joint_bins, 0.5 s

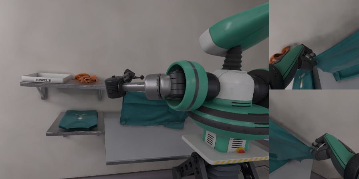R joints 49 38 -24 85 36 -67 16, 656 -309 1106, 25 0 -97, 97 1 25, 1, tips 18 43 122, 23 59 126, 5 59 125, -13 53 122, -28 55 109. L joints 73 53 -65 83 51 -52 34, 665 301 1107, 27 0 -96, -96 1 -27, 0, tips 17 -43 122, 21 -58 125, 5 -57 125, -12 -52 122, -28 -54 109. Torso joints 355. Base. Camera -484 514 1354, 95 -23 -19, -22 -97 9

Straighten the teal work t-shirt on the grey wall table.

134 146 138 165 143 95 140 0 128 128 128 128 128 128 128 128 128 128 128 128 128 128 128 146 154 133 169 142 102 136 0 128 128 128 128 128 128 128 128 128 128 128 128 128 128 128 127 128 128 128
